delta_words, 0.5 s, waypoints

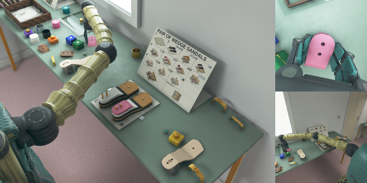R -310 1120 1658, 0 100 0, 99 0 15, 57. Base. Camera 1138, 0 70 71, 100 0 0

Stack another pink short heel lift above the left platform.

R right 8 up 75 near 33 close 11 B500500500
